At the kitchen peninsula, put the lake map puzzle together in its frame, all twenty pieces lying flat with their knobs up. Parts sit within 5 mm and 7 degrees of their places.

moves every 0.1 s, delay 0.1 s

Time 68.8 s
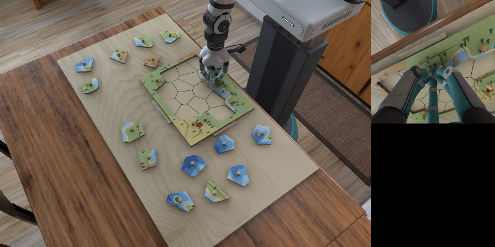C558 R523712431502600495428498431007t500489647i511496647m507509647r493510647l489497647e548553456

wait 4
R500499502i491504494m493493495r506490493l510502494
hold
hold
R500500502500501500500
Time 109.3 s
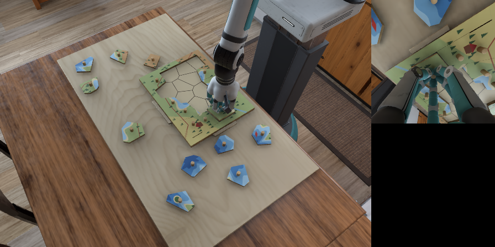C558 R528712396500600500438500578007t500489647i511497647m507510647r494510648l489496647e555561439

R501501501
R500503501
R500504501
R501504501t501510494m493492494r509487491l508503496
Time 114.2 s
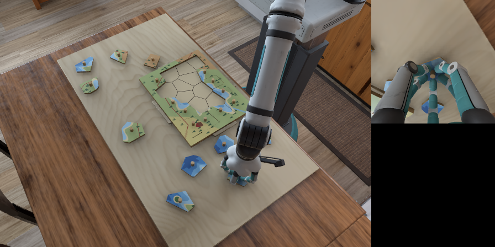C558 R538717335500600500408500460023t500481646i518494646m511516646r489516647l482494647e563591412

Rt500505500i496502500m498496500r503496500l505502500
Rt500505500i496501500m498496500r503496500l505502500
Rt500505500i496501500m497496500r503496500l505502500
R500499501t500505500i495501500m497496500r503495500l506502500
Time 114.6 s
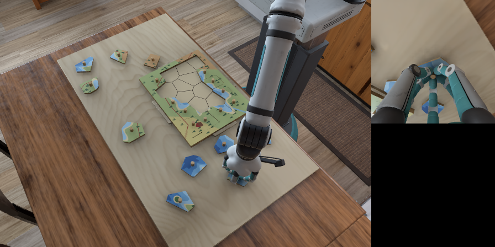C558 R538717335500600500408500460011t500487647i513496647m509511647r492511647l488496647e563591412

Rt500500499i495501500m499500500r500499499l502500499
Rt500503498i496501498m497497498r503496497l506502497
R500497501t500507495i492503494m495493494r506492493l510503493
R500492502t500508496i491503493m494492494r507491494l511504493
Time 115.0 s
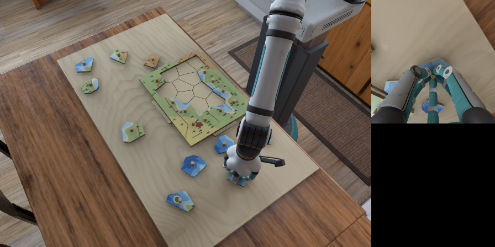C558 R538717335500600500408500460009t500488647i512496647m508511647r493510647l489497648e563591412

R500486504
R499481507500498500500r505492495l510503494
R497479519500495500500t500506497
R493479534500492500500
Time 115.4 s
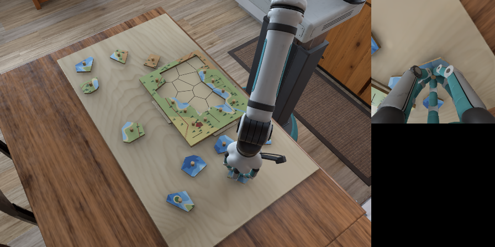C558 R538711337500600500409500458007t500489646i512496646m508510646r493510647l490497647e563584415

R490481548500488500500
R488485558500484500500
R487489562500483500500
R487493563501484500500
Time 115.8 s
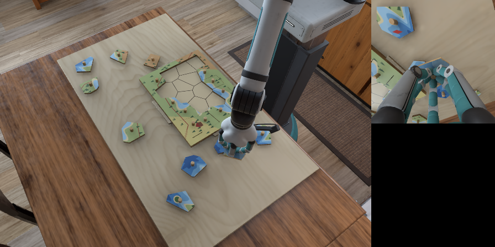C558 R534704355499600500418499443008t500489646i512496646m508510646r493510647l490497647e562571425

R487496563501484500500
R488498563501483500500
R488502563501483500500
R488505561501484500500
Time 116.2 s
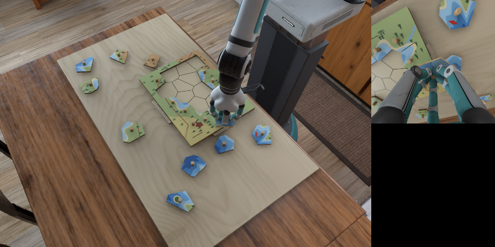C558 R528703386500600500437500422008t500489646i512496646m508510646r493510647l490497647e558558441

R489509553501486500500
R491512542501489500500
R494514528500493500500
R497514516500496501500
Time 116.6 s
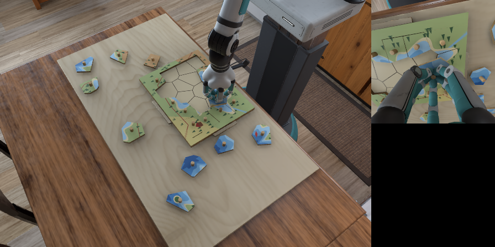C558 R523707407500600500453500412008t500489646i512496646m508510646r493510647l490497647e553556446

R500511507
R501507502
R500504502
R500501502500500500500
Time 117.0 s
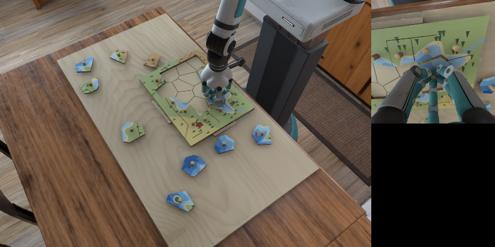C558 R523712409499600500456500410008t500489646i512496646m508510646r493510647l490497647e551558445

R500499501
hold
hold
R500500501500501500500
R500500502500502500500
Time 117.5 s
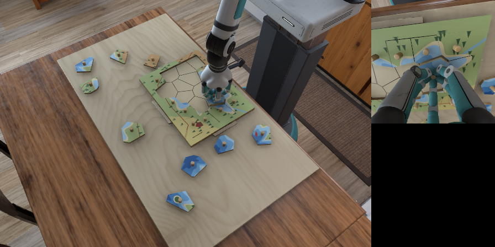C558 R523712409499600500455500411008t500489646i512496646m508510646r493510647l490497647e551558444

R500500502
R500501501
R500503501
R501504501
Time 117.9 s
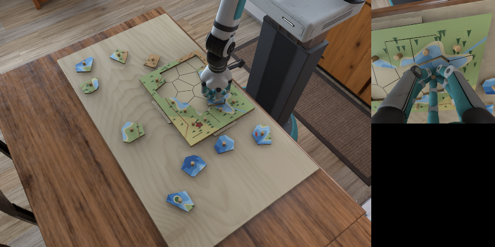C558 R523713409499600500454500411008t500489646i512496646m508510646r493510647l490497647e551559444

R503504501
R504503501
R503502501
hold
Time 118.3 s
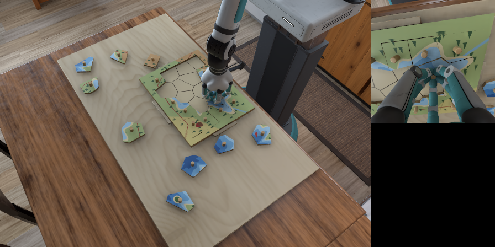C558 R524715409499600501454500411007t500489646i512496646m507510646r493510647l490497647e550560443

hold
hold
R500500501t500503498i496502498m498496498r503496498l505501497
Rt500501500i499500500m500499500r500499500l501500500
Rt500499500i501500500m500501500r500501500l499500500
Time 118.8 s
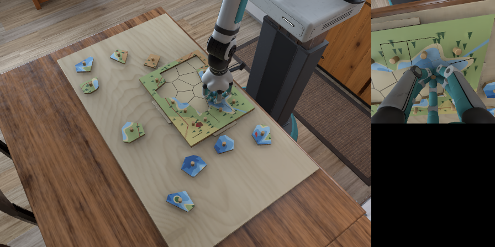C558 R524716409499600501454500411008t500489646i512496646m508510646r493510647l489497647e550560442

Rm500501500r500501500
Rt500499499i501500499m500501499r499501499l499500499
Rm501501499
Rt500495500i505498500m503504500r497504500l495498500
Rt500493500i506498500m504506500r496505500l491497499
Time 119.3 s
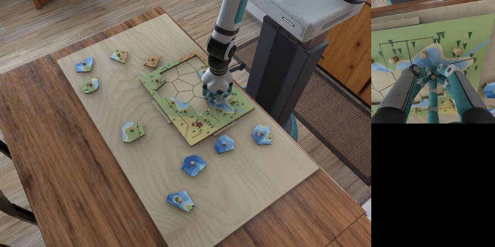C558 R524716409499600500454500411013t500486646i514495646m509512646r492512646l487496647e550560442

Rm503504500l493498499
Rt500497500m501502500l497499500
R501498502m500500501
R501496502
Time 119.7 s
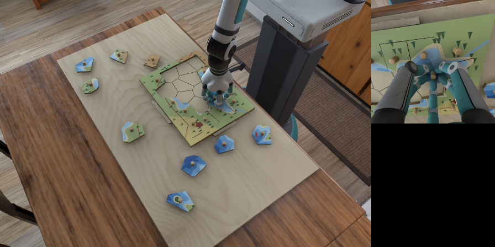C558 R524716409499600500454500411024t500480646i519494646m512516646r488516646l481494646e550560442

R501491501
R502485499
R507482495500501500500
R517482485500502500500
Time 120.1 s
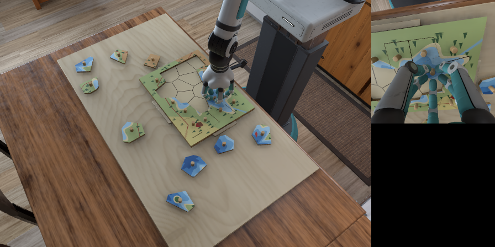C558 R524711409499600500454500411024t500480646i519494646m511516647r488516646l481494647e552558444

R528485476500503500500
R534489469500504500500
R538493466500504499500
R539496465499504499500
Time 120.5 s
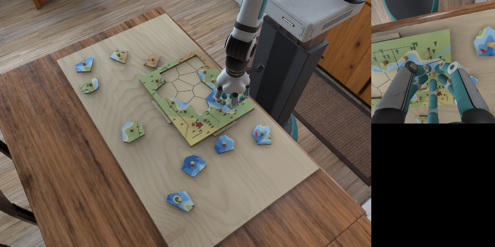C558 R537705397499600501449500414024t500480646i519494646m511516647r488516646l481494647e561555443

R538500465499504499500
R538504466499504499500
R537507467499504499500
R533511471500504500500
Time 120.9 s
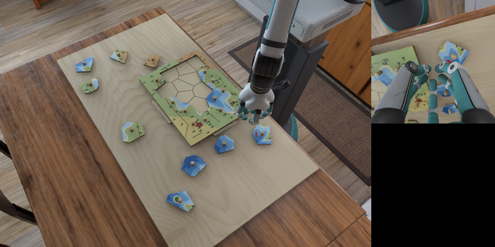C558 R556707379500600500443500418024t500480646i519494646m511516647r488516646l481494647e571559433

R525515478500503500500
R514518488499502499500
R505516496
R501511500
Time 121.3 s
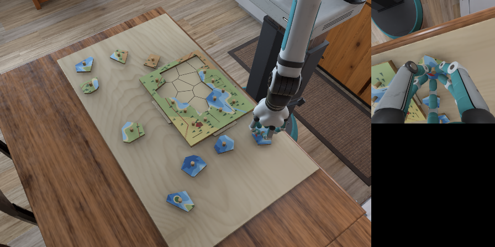C558 R563715372500600501441500420024t500480646i519494646m511516647r488516646l481494647e574566426

R501506502
R500502502
hold
hold
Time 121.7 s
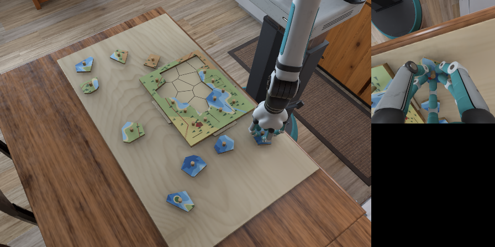C558 R563716372500600500441500420024t500480646i519494646m511516647r488516646l481494647e574567425

R501500501t500501500m499499500r501499500l501500500
Rt500504500i497501500m497496500r503497500l504501500
R500500501t500505500i496501500r503496500l505501500
Rt500505500m497495500r503496500l505502500
Rt500505500i496501500m497495500r503496500l505502500
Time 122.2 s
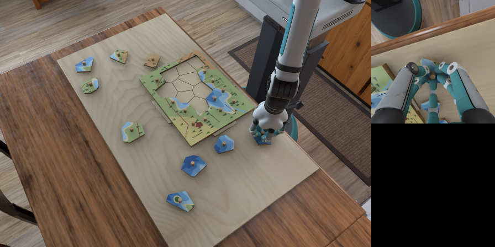C558 R563717372500600500441500420016t500484647i517494646m509513647r491513647l485495647e574567424

Rt500505500i496501500m496495500r503496500l505502500
Rt500505500i496502500m496495499r503496500l505502500
Rt500500499i496502500m499499499r503495500l501500499
Rt500499499i495502500r500499499
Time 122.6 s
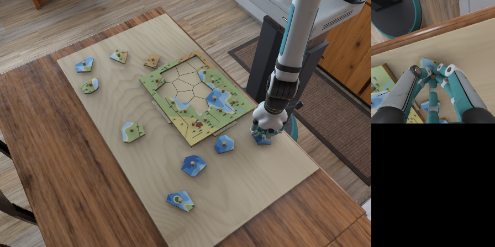C558 R563717372500600500441500420009t500488648i513496647m507510648r493510648l488496648e574567424

hold
R501496502t500504499i497501498m496495498r504495497l506502498
R500492502t500508497i492502495m493491495r507490495l511504495
R499486502500501500500t500507497i494502495m494492495r507491495l509503495
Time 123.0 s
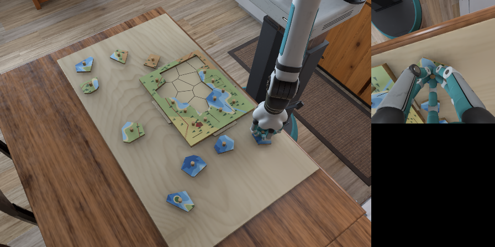C558 R563716372500600500441500420009t500487647i512496647m507509648r493510648l488496647e574566425

R496482503500505500500
R488480509500516500500
R478480515500527500500i493502496l508503496
R469482520500536500500
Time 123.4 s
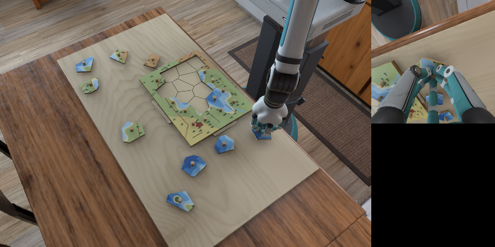C558 R559709374500600500428500431007t500488647i511496646m507508647r494509648l488496647e572560431

R465486523500542500500m493492494r506491494l510503495
R464490524500545500500t500507496i492503495r507490493l511503494
R464493524500545501500t500508496m492491493
R464495524501545501500l511504494
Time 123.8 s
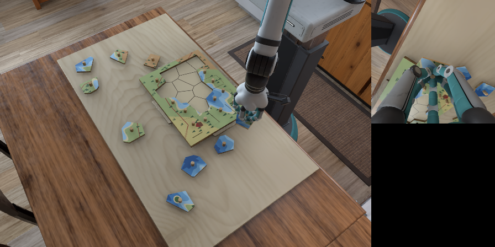C558 R544703384500600500401500488007t500488647i511496646m507508647r494509647l489496647e565556439

R464496523501545500500i492503496
R464498524500544500500m493491494
R464500524500544501500
R465503524500545501500
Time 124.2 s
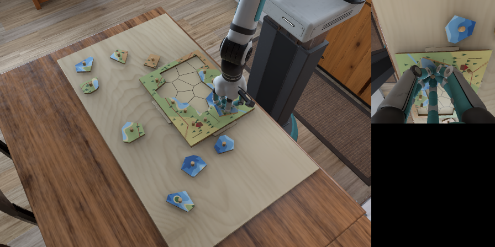C558 R530702393501600500411501546007t500488647i511496646m507508647r494509647l489496647e559556443

R465505523500544500500
R469508521500539500500
R474511518500533501500
R482514512500523501500
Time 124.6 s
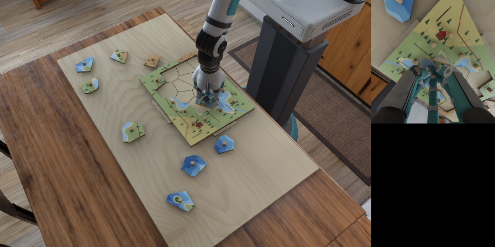C558 R513706403501600500463501593007t500488647i511496647m507508647r494509647l489496647e549559446

R490514507500513501500
R496511504
R499507502500501500500
R500503502i493502496m492491493r506489493l511503493
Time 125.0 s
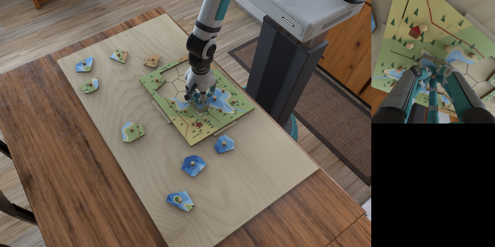C558 R509711405500600500480500598007t500488647i511496647m507508647r494509647l489496647e545562444

hold
R501499501
R501500501
hold
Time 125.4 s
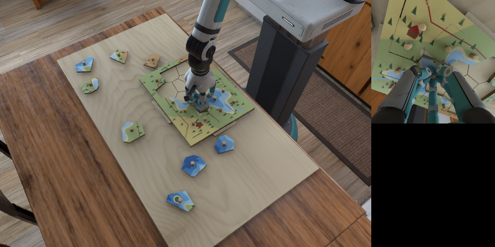C558 R509712405500600500480500598007t500488647i511496647m507508647r494509647l489496647e545562444

hold
hold
R499499502500502501500t501508495r507490493l511503494
R499499503501504501500
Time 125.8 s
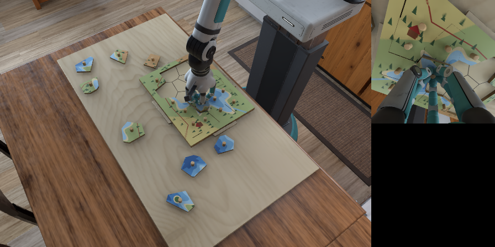C558 R509712406500600500481500598007t500488647i511496647m507508647r494509647l489496647e545562444

R500500502501504500500
hold
R500500501
R500501502t501509495
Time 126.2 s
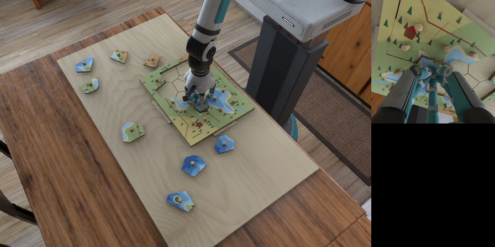C558 R509713406500600501485499599007t500488647i511496647m507508647r494509647l489496647e545563444

R500503502t501509495
R501504501t501509495
R501504499t501509495
R502503498t501509495
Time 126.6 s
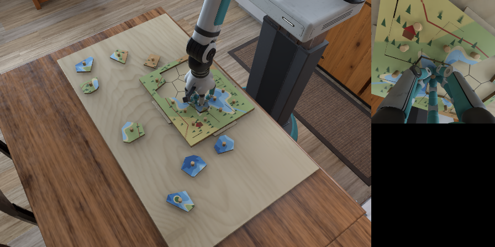C558 R509714406500600501485499599006t500488647i511496647m507508647r494509647l489496647e544564443

Rt501509496
R501500501t501509496
Rt501509495
Rt501509495r507489493
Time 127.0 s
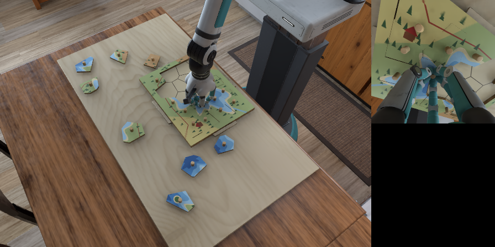C558 R509715405500600501485499599006t500488647i511496647m507508647r494509647l489496647e544564442

Rt501509495
Rt501508495
Rt501506496i495502497m494493495r505492494l509502495
R500500502t500502499i498501499m498498498r502497498l503501498
Rt500500501i501500500m500501500r500501500l499500500
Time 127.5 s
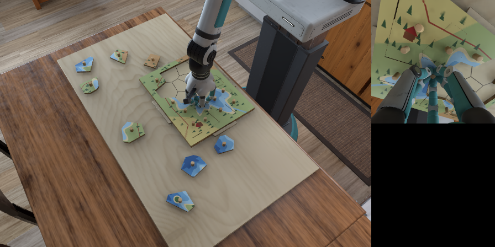C558 R509716405500600501485499599007t500487647i512496647m507508647r493509647l489495647e544564442

Rt500499500m500501500r500501500
Ri501500500m500501500r500501500l499500500
Rt500499500m500501500r499501500
Rt500497500i503499500m502502500r498502500l497499500
Rt500493499i506498499m504506499r495507499l494498499
Rr495507499
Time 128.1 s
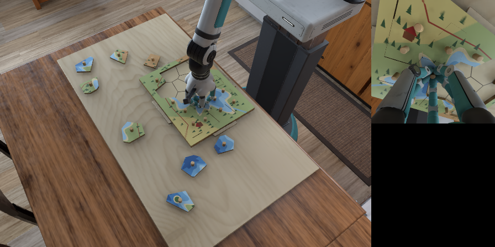C558 R509716405500600501485499599015t500483647i515495646m509512647r491512647l485494647e544565442

Rt500497500i504499500r497505500l496499500
Rr499502500
R500496501
R500493501
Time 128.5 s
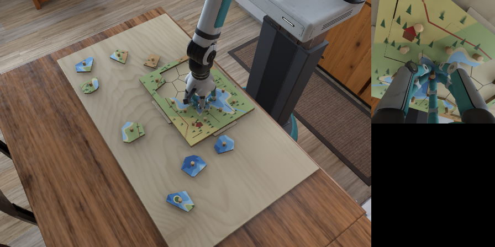C558 R509715405500600501485499599024t500480647i519494646m512516647r488516647l481493647e544564442

R500487499500499500500
R500482495500497500500
R498482481500491500500
R496484466500484500500
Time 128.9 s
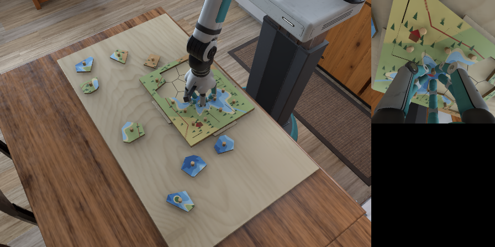C558 R509709401500600501478499598024t500480647i519494646m512516647r488516646l481493647e547562443

R495488452500478500500
R494491443499474500500
R493495439499472499500
R493499439499472499500
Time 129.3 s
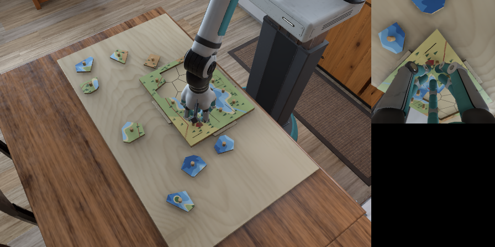C558 R506705380499600501448499586024t500480647i519494646m512516647r488516646l481493647e548566437

R493503439499472500500
R494506440499472500500
R495510449499476500500
R496514461499482500500
